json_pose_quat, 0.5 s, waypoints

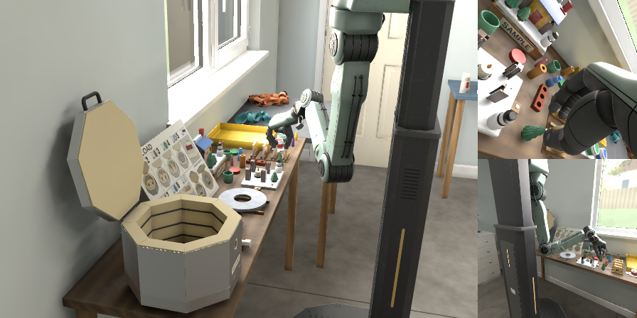R 357 -406 116, 0 -32 -95, 98 -17 6, 28, tips 19 32 149, 31 79 150, 8 80 150, -13 49 80. Base. Camera -12 1526 846, 25 -89 -38, -96 -27 1
{"arm": {"position": [0.357, -0.406, 0.116], "rotation": [0.126, 0.758, 0.631, -0.103], "gripper": 0.028, "thumb": [0.019, 0.032, 0.149], "index": [0.031, 0.079, 0.150], "middle": [0.008, 0.080, 0.150], "ring": [-0.013, 0.049, 0.080]}, "base": [0.000, 0.000, 0.000]}

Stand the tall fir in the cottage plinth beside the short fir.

{"arm": {"position": [0.360, -0.430, 0.101], "rotation": [0.161, 0.642, 0.739, -0.130], "ring": [-0.013, 0.048, 0.079]}}
